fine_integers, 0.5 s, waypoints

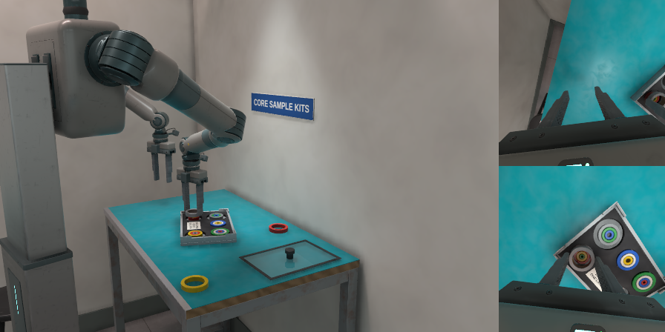R 512 150 56, 1 0 -100, 15 -99 0, 63. L 541 421 128, 0 0 -100, 26 -97 0, 64. Camera -435 -1243 612, 65 73 -22, 74 -67 -1
51248,14953,5626,31320,2383,81,6331,54124,42105,12832,31126,4068,3,6421

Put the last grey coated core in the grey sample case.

51286,14861,3746,31321,2383,87,5075,54129,42128,12819,31147,3932,63,6421
